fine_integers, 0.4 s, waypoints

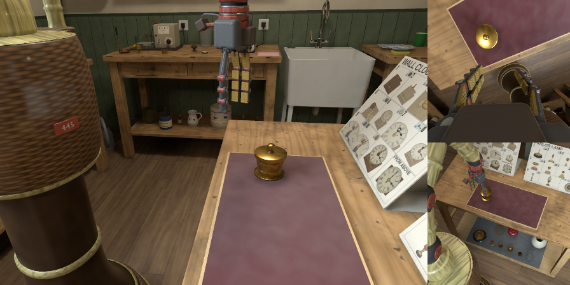R 510 234 1011, 0 0 -100, 1 -100 0, 80. Camera 797 -368 1223, -44 78 -44, 87 48 -2
50952,23409,101145,31387,100,-56,7951

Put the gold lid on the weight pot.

done
